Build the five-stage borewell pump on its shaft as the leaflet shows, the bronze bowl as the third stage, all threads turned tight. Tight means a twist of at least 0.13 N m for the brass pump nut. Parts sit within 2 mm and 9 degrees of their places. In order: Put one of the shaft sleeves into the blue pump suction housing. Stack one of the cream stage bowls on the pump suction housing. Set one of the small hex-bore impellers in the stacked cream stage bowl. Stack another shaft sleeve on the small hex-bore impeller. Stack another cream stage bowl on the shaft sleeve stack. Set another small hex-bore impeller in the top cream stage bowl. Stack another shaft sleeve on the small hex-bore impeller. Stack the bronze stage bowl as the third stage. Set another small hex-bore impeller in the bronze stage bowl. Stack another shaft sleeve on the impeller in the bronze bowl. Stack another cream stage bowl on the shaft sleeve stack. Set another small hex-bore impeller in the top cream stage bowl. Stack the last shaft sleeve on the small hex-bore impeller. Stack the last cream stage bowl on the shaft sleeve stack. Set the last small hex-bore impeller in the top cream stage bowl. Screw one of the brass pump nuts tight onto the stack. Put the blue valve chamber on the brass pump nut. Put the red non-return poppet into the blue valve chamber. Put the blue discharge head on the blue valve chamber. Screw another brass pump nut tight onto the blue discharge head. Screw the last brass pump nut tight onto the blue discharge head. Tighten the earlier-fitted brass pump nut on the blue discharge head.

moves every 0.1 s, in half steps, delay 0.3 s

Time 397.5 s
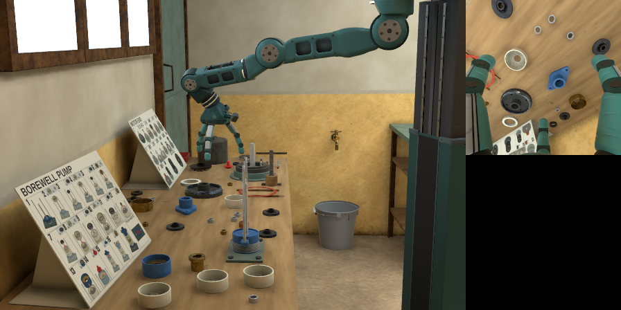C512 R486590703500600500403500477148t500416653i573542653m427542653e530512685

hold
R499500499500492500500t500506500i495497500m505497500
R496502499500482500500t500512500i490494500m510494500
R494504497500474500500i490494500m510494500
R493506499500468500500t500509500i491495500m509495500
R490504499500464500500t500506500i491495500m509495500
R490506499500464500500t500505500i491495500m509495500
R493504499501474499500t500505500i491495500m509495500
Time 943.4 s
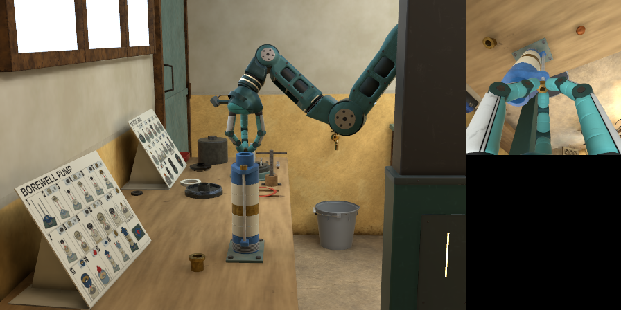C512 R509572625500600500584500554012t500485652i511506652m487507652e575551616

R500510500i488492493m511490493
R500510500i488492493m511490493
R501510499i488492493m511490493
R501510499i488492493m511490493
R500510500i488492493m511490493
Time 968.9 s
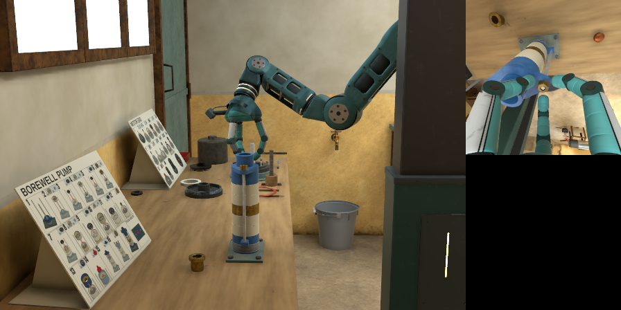C512 R509578625505599485567508574030t500477653i520512652m480512652e573549622

Rt500505500i496498500m503498500
Rt500500499i496498500m503498500
Rt500499499i499500500m504498500
hold
Rt500505498i495497497m504498498
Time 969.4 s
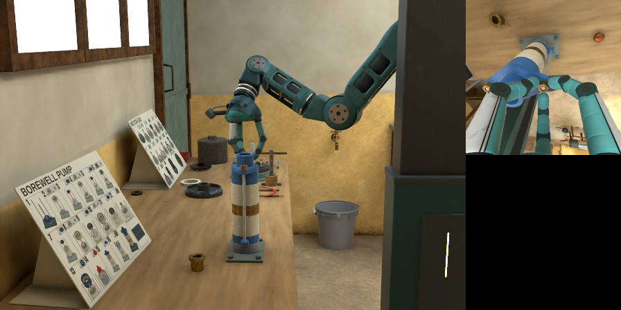C512 R509578625505599485567508574018t500484653i515509652m484509652e573549621

Rt500514494i484491491m513492492
R500500500t500519491i478487486m519489487
R500500500500502500500i479488487
R501498501500514500500t500518490i478487485m521488486
R501498501500528500500t500517491i479488487m519489488
R501498501500534500500t500519489i477486484m522487485
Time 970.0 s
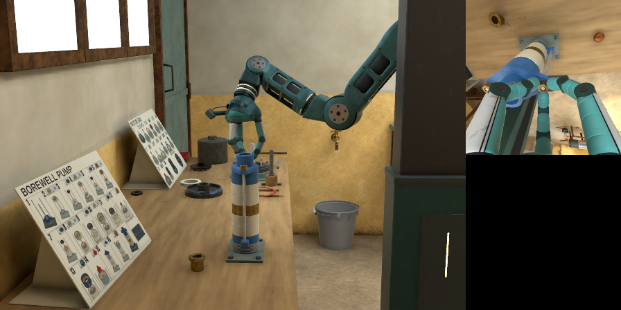C512 R509578625505599485567508574013t500485652i513507652m487507651e573549621

R503498500500536500500t500521488i475485482m524486483
R503498500500536500500t500522487i474484480m525485481
R503498500500534500500
R503498500500534500500i474484480
R503498500500534500500
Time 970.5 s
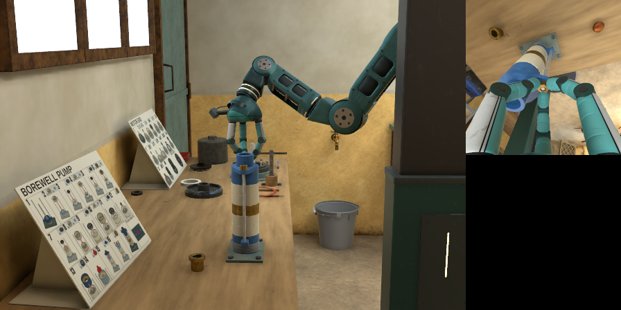C512 R509578625501599484583508556012t500485652i512507652m487507651e577552619

R503498500500534500500
R503498500500532500500
R501498501500520500500
hold
hold
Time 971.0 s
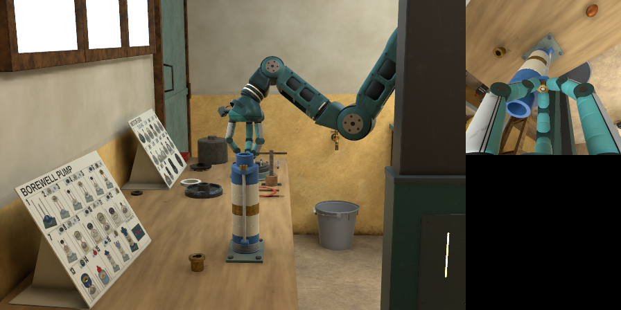C512 R509578625496599485596508527012t500485652i512507652m487507651e581555616

Rt500517491i479487486m520488487
Rt500506497i493495496m507496496
Rt500499500i501500500m499500500
Rt500499500i501501500
Rt500498500i502501500m499501500
Rt500498500i502501500m499501500
R500500500t500495500i505503500m495503500
Rt500495500i505503500m494503500
Rm496502500
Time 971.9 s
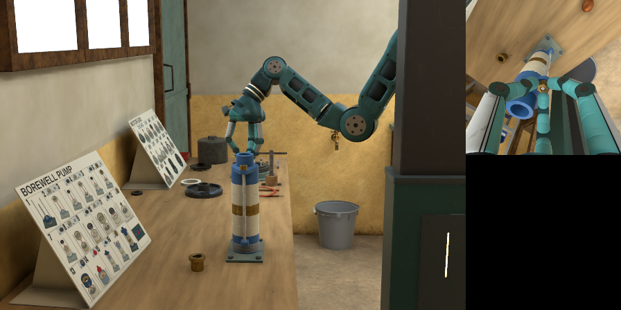C512 R509578625495599486598508518017t500483652i514508652m485508652e582555615

hold
Ri502501500
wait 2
R500500500500476500500
R500500500500452500500
R499500501500444500500
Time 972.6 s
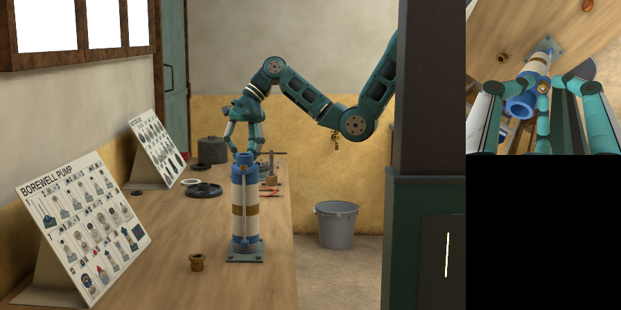C512 R509578625495599486598508518029t500477652i520511652m480511652e582555615

R499500501500444500500
R497500500499444499500
R499500499499446499500
R500498500499468501500
R500498500499490501500
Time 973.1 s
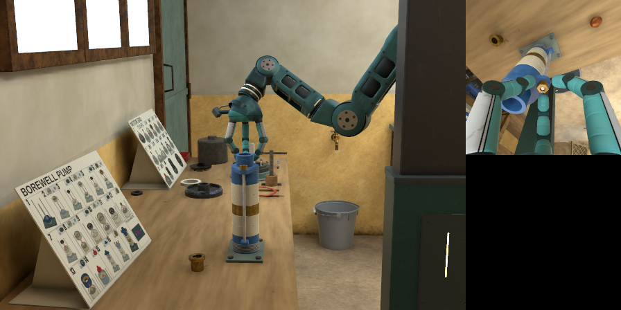C512 R509578625501599485583507555029t500477652i520512652m480511652e577552619

hold
hold
Rt500503500i499499500m501499500
Rt500505500i497498500m503498500
hold
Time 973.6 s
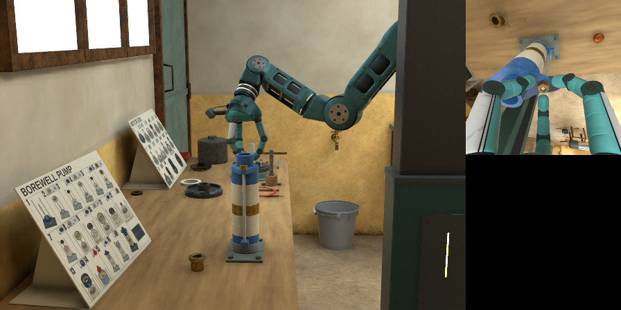C512 R509578625504599485567508574030t500477652i520512652m480511652e573549621

Rt500505500i497498500m503498500
Rt500505500i497498500m503498500
Rt500505500i497498500m503498500
Rt500499500i497498501m503498501
R501500501i497498500m504498500
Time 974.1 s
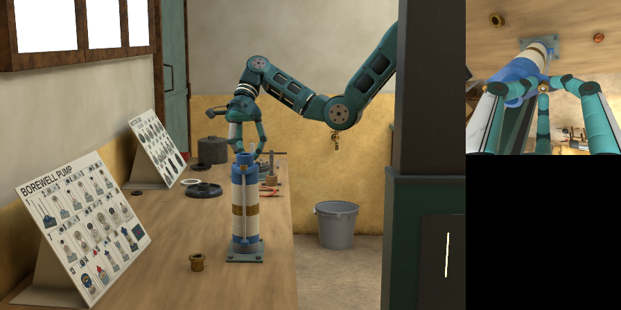C512 R509578625504599485567508574022t500482652i518510652m483510652e573549621

Ri496498500m499500500
Rt500511495i491495494m510494494
Rt500519492i482490489m518489488
Rt500517492i484491489
R501500499500502500500t500518491i482490489m520488487
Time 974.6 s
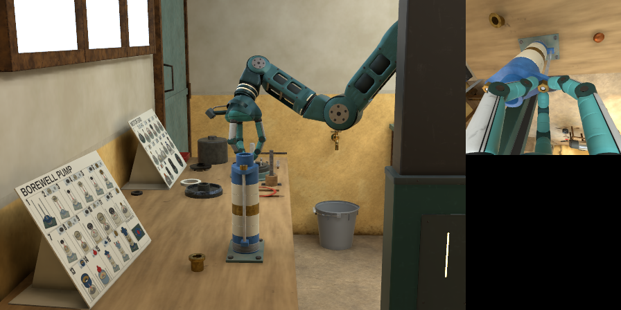C512 R509578625505599485567508574018t500482653i514508653m485508653e573549621

R503498500500514500500t500519490i480489487m523487485
R503498500500528500500t500522488i477487484m525486483
R501498501500536500500t500523486i475486481m527485480
R503498500500538500500
R503498500500536500500t500522487i475486482
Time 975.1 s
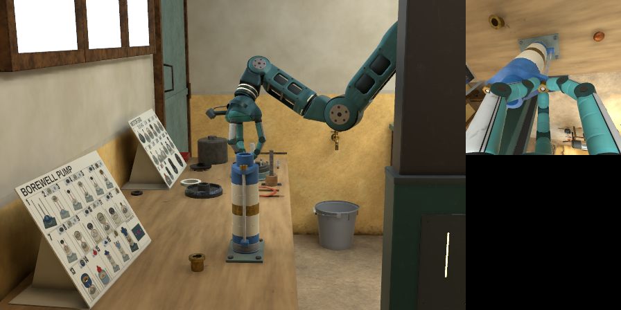C512 R509578625504599485570508570013t500485652i512507651m487508651e574550621

R501498501500536500500i476487483m526485481
R501498501500538500500
R503498500500538500500
R503498500500536500500
R503498500500536500500
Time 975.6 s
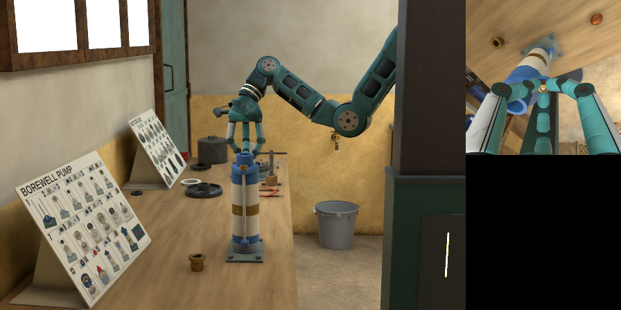C512 R509578625499599484590508543011t500487652i511507650m488507651e579553618

R503498500500536500500
R503498500500534500500
R501498501500522500500
Ri476488483
Ri476488483m526486481
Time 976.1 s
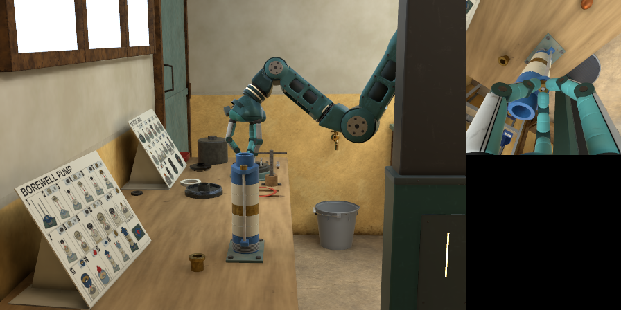C512 R509578625493599486599508510011t500486652i512507650m488507651e583556614

Rt500523486i476488483
Rt500517490i481491488m520489487
Rt500506497i493497497m507496496
R501498501500502500500t500499500i501500500m499500500
Rt500499500
Rt500499500i502501500m499501500
Rt500498500i502501500
Rt500494499i506503500m496503499
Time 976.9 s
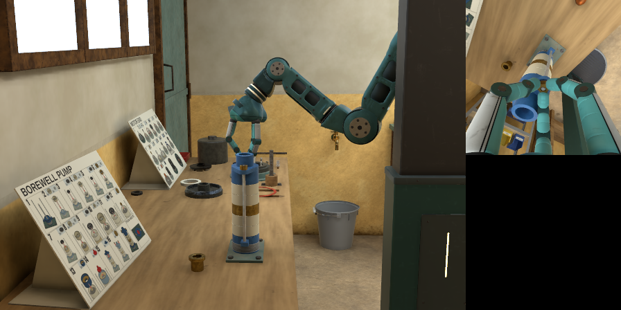C512 R509578625492599486600508500013t500485652i512507651m486508652e584557613

Rt500492500i506503501m494503500
Rt500495500
Rm497502501
hold
Ri501501501
hold
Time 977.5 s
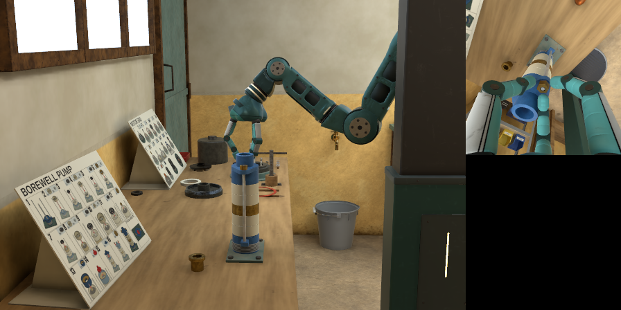C512 R509578625492599486600508500028t500477652i518511651m481511652e584557613

hold
R500500500500468500500
R499500499500438500500
R497500503500428500500
R497500503500428500500
R499500501500428500500
R499498499500432500500
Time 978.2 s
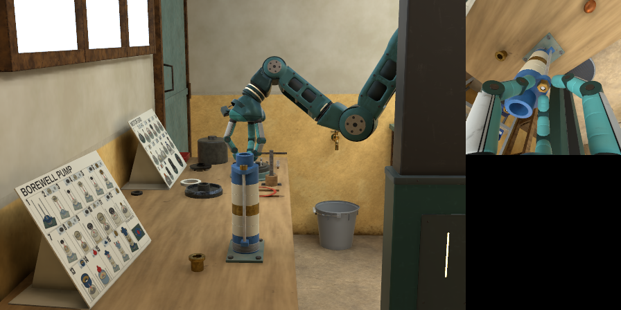C512 R509578625497599485595508529030t500477652i520512653m479512652e582555616

R499498499500458500500
R500498500499486499500
hold
hold
Rt500502500i497499500m502499500
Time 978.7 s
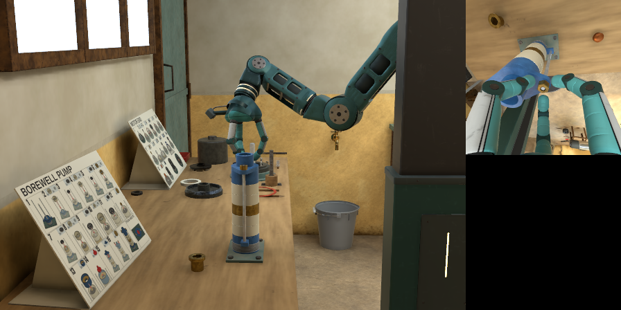C512 R509578625505599486567507574030t500477652i520512653m479512652e573549621

Rt500505500i496497500m504498500
hold
Rt500505500i495497500m504498500
Rt500505500i495497500m504498500
Rt500505500m504498500
Rt500499500i499500500m504498500
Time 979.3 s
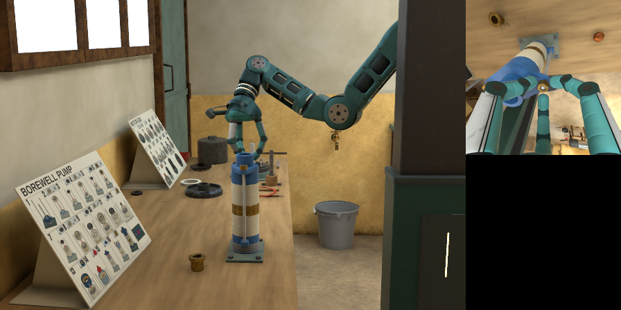C512 R509578625505599485567508574023t500481652i517510653m482510652e573549621

Rm504498500
Rt500505498i493496497m504498498
Rt500515494i482490490m515491491
Rt500523488i473484481m524486482
R500500500t500525486i471483478m527484479
R500500500500502500500
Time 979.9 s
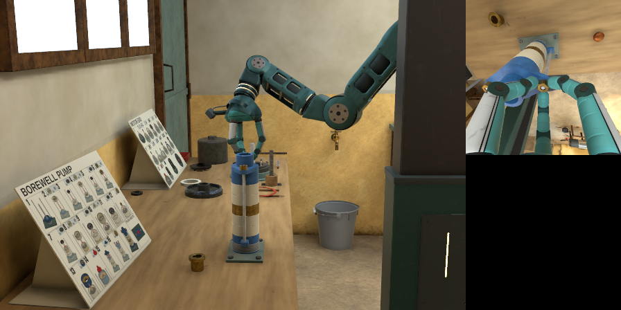C512 R509578625505599485567507574017t500482653i514508653m487508653e573549621

R501500501500516500500
R501500501500530500500m526485481
R501500501500536500500
R501500501500536500500
R501500501500536500500
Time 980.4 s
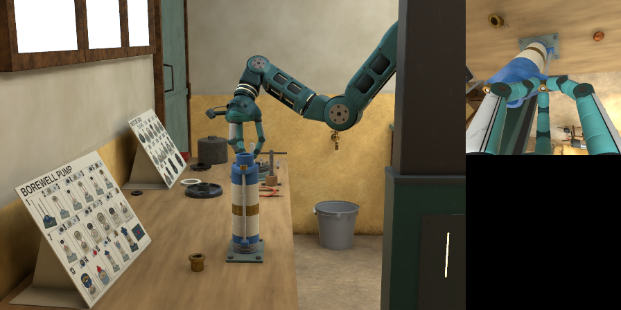C512 R509578625504599485570507571012t500485652i512507652m488507651e574549621

R501500501500536500500
R501500501500538500500
R501500501500536500500
R501500501500522500500
hold
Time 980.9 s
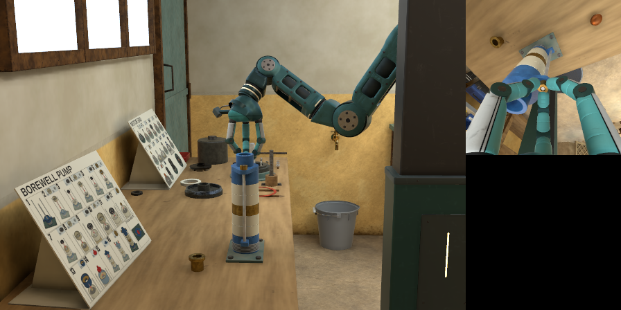C512 R509578625499599485589508544012t500485652i512507652m488507651e579553618

hold
Rt500518490i477488485m520489486
Rt500506497i492496496m507496496
Rt500499500i501500500m499500500
Rt500499500i501501500
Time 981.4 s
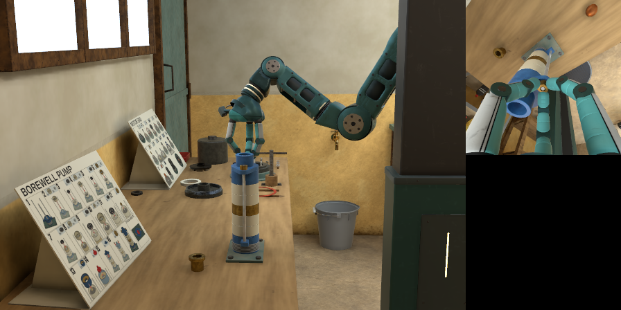C512 R509578625497599485595508529012t500485652i512507652m488507651e581555616

R500500500t500499500i502501500m499501500
Rt500498500i502501500m499501500
Rt500495500i506503500m495503500
Rt500493499i506503500m493504500
Rt500496500m495503500
hold
